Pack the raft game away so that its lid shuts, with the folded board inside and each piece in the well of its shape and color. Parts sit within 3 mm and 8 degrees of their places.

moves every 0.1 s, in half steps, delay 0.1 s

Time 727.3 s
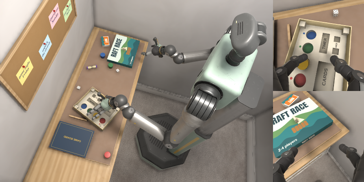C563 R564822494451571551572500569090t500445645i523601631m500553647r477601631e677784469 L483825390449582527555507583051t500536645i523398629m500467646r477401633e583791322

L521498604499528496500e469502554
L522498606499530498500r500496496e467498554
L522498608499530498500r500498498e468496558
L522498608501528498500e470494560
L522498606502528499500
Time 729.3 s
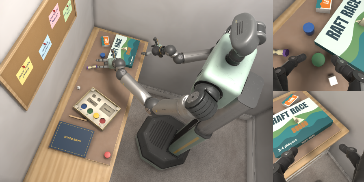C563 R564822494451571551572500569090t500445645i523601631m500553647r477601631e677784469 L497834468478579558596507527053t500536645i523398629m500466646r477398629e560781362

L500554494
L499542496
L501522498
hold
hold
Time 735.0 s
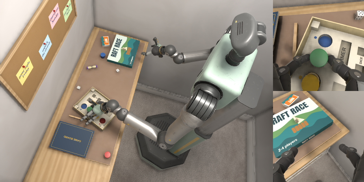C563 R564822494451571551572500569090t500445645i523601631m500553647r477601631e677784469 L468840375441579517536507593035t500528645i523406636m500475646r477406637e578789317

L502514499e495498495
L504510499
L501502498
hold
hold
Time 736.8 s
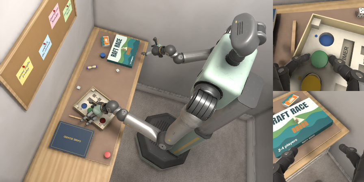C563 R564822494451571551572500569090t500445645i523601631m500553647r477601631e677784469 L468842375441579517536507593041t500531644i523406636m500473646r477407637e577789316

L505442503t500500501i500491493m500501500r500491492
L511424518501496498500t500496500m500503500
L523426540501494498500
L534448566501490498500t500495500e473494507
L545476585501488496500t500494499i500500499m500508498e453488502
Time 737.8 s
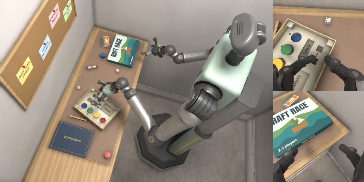C563 R564822494451571551572500569090t500445645i523601631m500553647r477601631e677784469 L485825409444582510520503598029t500524644i523398629m500478646r477402634e559784324

L549498593500488494500
L552498594501488496500
L551498592501486496500
L551498592503486495500
L550498594503486495500
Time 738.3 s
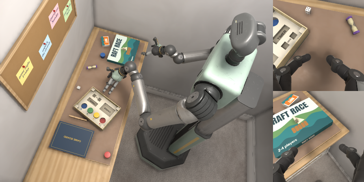C563 R564822494451571551572500569090t500445645i523601631m500553647r477601631e677784469 L497826432447584504509501600033t500526645i523398629m500476647r477402633e550779347

L549498593501486496500
L549500591501488496500
L545514583501488498500
L539530570501490498500
L525540539501494498500
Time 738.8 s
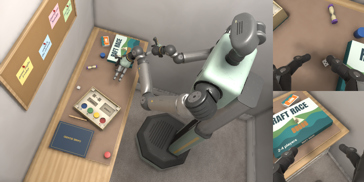C563 R564822494451571551572500569090t500445645i523601631m500553647r477601631e677784470 L510828456449586498496501600033t500526645i523398629m500476647r477402633e556774373

L511542512
L501526496
hold
hold
hold
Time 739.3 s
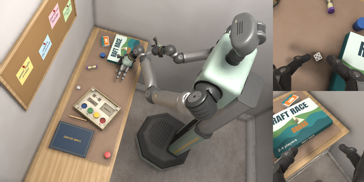C563 R564822494451571551572500569090t500445645i523601631m500553647r477601631e677784469 L512835460450587497494500600033t500526645i523398629m500476647r477402633e560774376

hold
hold
L499498496
L498498494
hold
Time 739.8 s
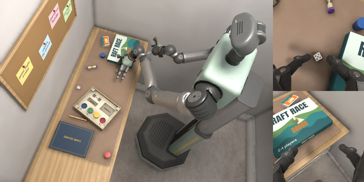C563 R564822494451571551572500569090t500445645i523601631m500553647r477601631e677784469 L512835460450587497495500600033t500526645i523398629m500476647r477402633e560774376

hold
hold
Le493498496
hold
Le490498494
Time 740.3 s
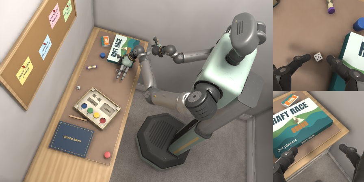C563 R564822494451571551572500569090t500445645i523601631m500553647r477601631e677784469 L512835459450587497494500600033t500526645i523398629m500476647r477402633e559774375

L502500499500498500500
L499508498500490500500
L502518499502482499500
L502528501502476499500e529484548
L502538499500478500500
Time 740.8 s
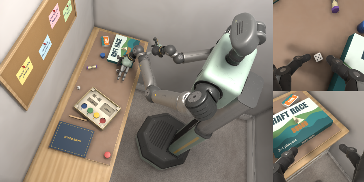C563 R564822494451571551572500569090t500445645i523601631m500553647r477601631e677784469 L512840460451587490480500598033t500526645i523398629m500476647r477402633e561772380

L501540498
L501532496501496502500
L501516496
hold
hold
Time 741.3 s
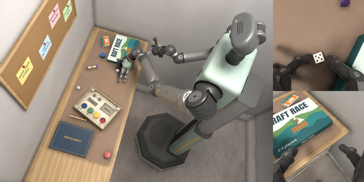C563 R564822494451571551572500569090t500445645i523601631m500553647r477601631e677784469 L512846460451586489477500597033t500526645i523398629m500476647r477402633e565770385

Lt500498501m500503500
Lt500494501m500507500
Lt500491500m500510500
Lt500489500m500506500
Lt500494500m500506500
Lt500499499m500503499
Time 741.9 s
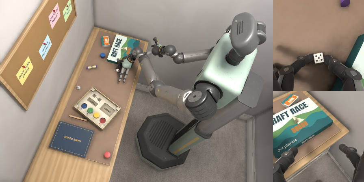C563 R564822494451571551572500569090t500445645i523601631m500553647r477601631e677784469 L512846460451586489477500597018t500518646i523398629m500482647r477402633e565770385

Lt500499499i500503503m500507498r500497497
Li500504504r500499499
Lt500496499i500506505m500507498
Lr500499499
hold
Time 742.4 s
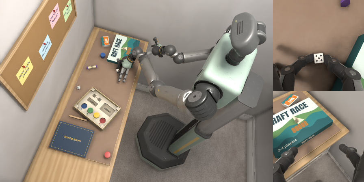C563 R564822494451571551572500569090t500445645i523601631m500553647r477601631e677784469 L512846460451586489477500597017t500519645i523402633m500484647r477404635e565770385

Li500503502r500498499
hold
L501488498
L501462498
L498434494i500501501r500501500
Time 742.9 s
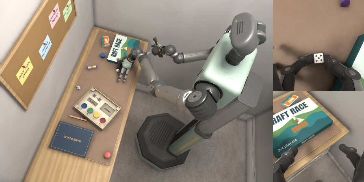C563 R564822494451571551572500569090t500445645i523601631m500553647r477601631e677784469 L512843460451586489477500597017t500519645i523406636m500484647r477403634e564771384

L496412486
L487414468499496498500i500501501r500502502
L472440439501492496500r500503502
L459470416500488494500
L454486404500486494500r500499499
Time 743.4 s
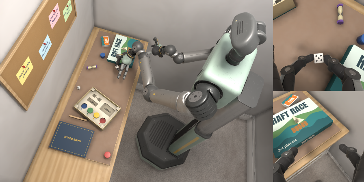C563 R564822494451571551572500569090t500445645i523601631m500553647r477601631e677784469 L508826451453588488474500596017t500519645i523407637m500484647r477405636e552772371

L454494404502486493500
L454498403503486495500
L456500404501488496500
L454498404501486496500
L454498404503486495500
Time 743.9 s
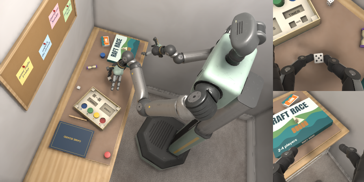C563 R564822494451571551572500569090t500445645i523601631m500553647r477601631e677784469 L495825425460590484462500592017t500519645i523407637m500484647r477406637e547776352

L454498404503486495500
L455502406501488496500
L458510410501488496500
L466522426501490496500
L480532456501494498500
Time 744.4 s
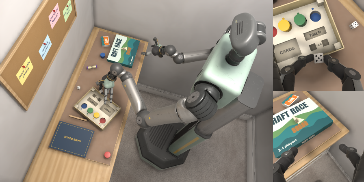C563 R564822494451571551572500569090t500445645i523601631m500553647r477601631e677784469 L482828399467593481450500587017t500519645i523407637m500484647r477406636e549779339

L493534483
L501520498
hold
hold
hold
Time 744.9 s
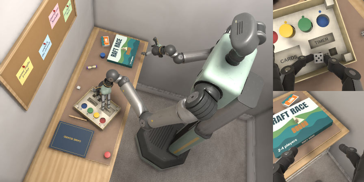C563 R564822494451571551572500569090t500445645i523601631m500553647r477601631e677784469 L481833397468593481450500586017t500519645i523407637m500484647r477406636e552781340

L502502499500490500500
L502508501500480500500
L501512504500474500500
L502516506500472500500
L503526503500478500500
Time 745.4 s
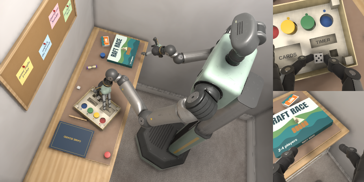C563 R564822494451571551572500569090t500445645i523601631m500553647r477601631e677784469 L481835397471593476437500578017t500519645i523407637m500484647r477406636e550779345

L502530499500490500500
L504520499
hold
hold
hold
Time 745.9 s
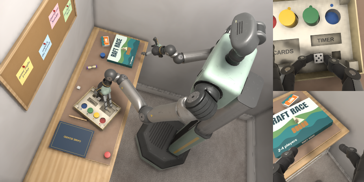C563 R564822494451571551572500569090t500445645i523601631m500553647r477601631e677784469 L481840398473593474431500573017t500519645i523407637m500484647r477406636e551780348

L499500498500498500500
L500502500
L500506500
L502512499
hold
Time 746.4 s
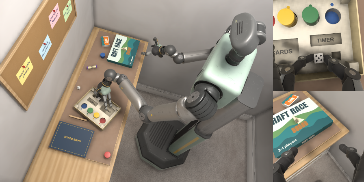C563 R564822494451571551572500569090t500445645i523601631m500553647r477601631e677784469 L481842398473593474431500572017t500518645i523407637m500484647r477406636e552780350

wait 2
Lt500497499m500505498r500498498
Lt500499500m500502500r500499499
Lt500501500m500499500r500499500
hold
Lt500502500m500499500
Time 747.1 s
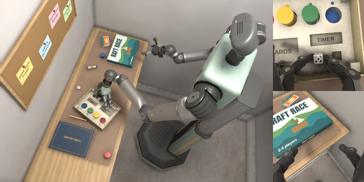C563 R564822494451571551572500569090t500445645i523601631m500553647r477601631e677784469 L481842398473593474431500572018t500519645i523407637m500483647r477407637e552780350

Lm500498500r500499499
Lt500504500m500496500r500502501
Lt500507500i500497498m500492500r500498499
Lt500508500i500494495r500494495
L501500498t500507500i500493494m500494500r500492494
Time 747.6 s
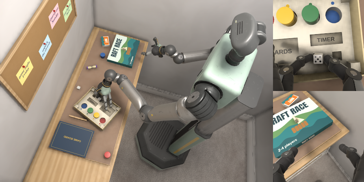C563 R564822494451571551572500569090t500445645i523601631m500553647r477601631e677784469 L481842398473593474431500572028t500523645i523404635m500478647r477404635e552780350

Lt500505500i500494495r500495495
Lt500504500r500496497
Lt500501500i500497498m500501500r500496496
Lt500494499i500501501m500509498r500497497
Lt500486496i500503503m500520493r500501501
